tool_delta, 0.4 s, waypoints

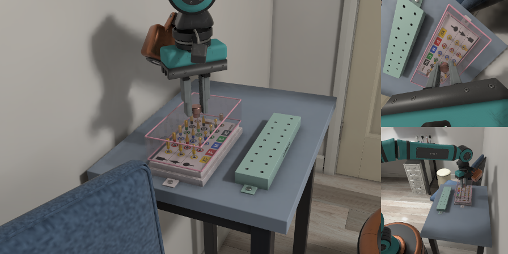R -5 344 726, 0 100 0, -94 0 -34, 21. Camera 442, -2 47 88, 100 5 0

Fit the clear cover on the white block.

R500502504500500500490
